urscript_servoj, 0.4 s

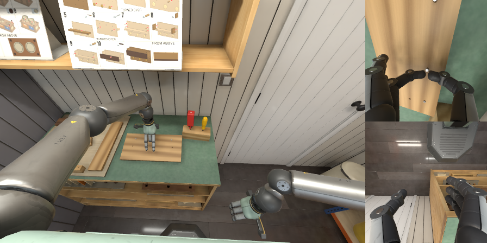R joints 51 66 -99 129 -61 -39 48, 257 -278 902, -1 1 -100, -9 100 1, 83, tips 0 -51 146, 23 50 147, 0 50 147, -23 50 147. L joints 76 16 -105 43 -69 5 -62, 641 218 923, -4 0 -100, 100 -1 -4, 3, tips 0 12 129, 23 -83 143, 0 -8 131, -23 -90 139. Torso joints 915. Base. Head 2 47. Camera 135 2 1641, 68 3 -73, 4 -100 0
servoj([0.8936, 1.1605, -1.7271, 2.2556, -1.0639, -0.6763, 0.8422]) # right
rq_move(86) # right
set_thumb([0.000, -0.051, 0.146]) # right
set_index([0.023, 0.050, 0.147]) # right
set_middle([0.000, 0.050, 0.147]) # right
set_ring([-0.023, 0.050, 0.147]) # right
servoj([1.3280, 0.2872, -1.8248, 0.7485, -1.2092, 0.0864, -1.0769]) # left
rq_move(249) # left
set_thumb([0.000, 0.012, 0.129]) # left
set_index([0.023, -0.083, 0.143]) # left
set_middle([0.000, -0.008, 0.131]) # left
set_ring([-0.023, -0.090, 0.139]) # left
set_torso([0.915])
set_base([0.000, 0.000, 0.0000])
set_head([0.0403, 0.8200])

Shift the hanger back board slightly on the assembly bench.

rq_move(87) # right
set_thumb([0.000, -0.051, 0.145]) # right
rq_move(223) # left
set_thumb([0.000, 0.018, 0.129]) # left
set_index([0.023, -0.097, 0.133]) # left
set_middle([0.000, -0.016, 0.131]) # left
set_ring([-0.023, -0.095, 0.136]) # left
set_base([0.000, 0.000, -0.0003])
set_head([0.0378, 0.8202])
